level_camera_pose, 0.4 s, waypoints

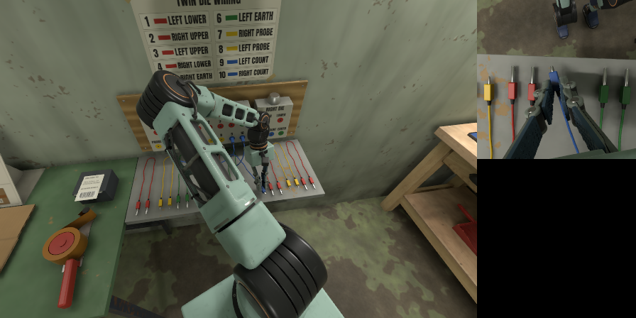R 93 702 492, 12 96 -26, -90 -1 -44, 12. Camera 749, 0 74 67, 100 0 0
R523675373512596474410499456012

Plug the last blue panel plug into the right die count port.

R525659373524596485448499415000
